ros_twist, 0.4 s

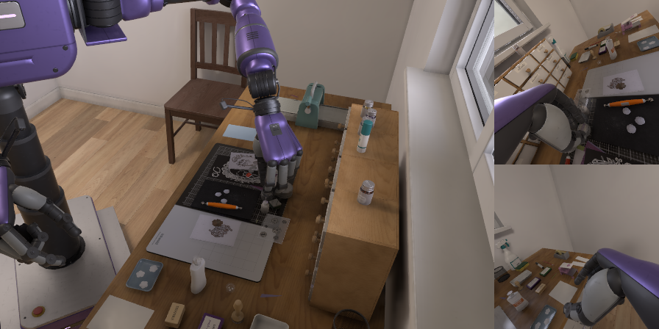R 619 76 920, 36 64 -68, 85 -52 -4, 37, tips 27 38 218, 26 126 219, 11 76 130, -17 70 116, -37 68 104. L 532 714 811, -1 -1 -100, -100 9 1, 18, tips 26 -60 218, 42 -104 219, 11 -104 219, -17 -70 115, -37 -68 104. Camera 1391 147 1684, -69 39 -61, 47 88 4

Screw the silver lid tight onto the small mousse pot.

right_twist: {linear: {x: 0.000, y: 0.000, z: 0.000}, angular: {x: 0.00, y: 0.00, z: 0.00}}
right_gripper: {position: 0.037}
right_thumb: {thumb_x: 0.000, thumb_y: 0.000, thumb_z: 0.000}
right_index: {index_x: 0.000, index_y: 0.000, index_z: 0.000}
right_middle: {middle_x: 0.000, middle_y: 0.000, middle_z: 0.000}
right_ring: {ring_x: 0.000, ring_y: 0.000, ring_z: 0.000}
right_little: {little_x: 0.000, little_y: 0.000, little_z: 0.000}
left_twist: {linear: {x: 0.000, y: 0.000, z: 0.000}, angular: {x: 0.00, y: 0.00, z: 0.78}}
left_gripper: {position: 0.013}
left_thumb: {thumb_x: 0.000, thumb_y: -0.007, thumb_z: 0.000}
left_index: {index_x: 0.000, index_y: 0.003, index_z: 0.000}
left_middle: {middle_x: 0.000, middle_y: 0.003, middle_z: 0.000}
left_ring: {ring_x: 0.000, ring_y: 0.000, ring_z: 0.000}
left_little: {little_x: 0.000, little_y: 0.000, little_z: 0.000}
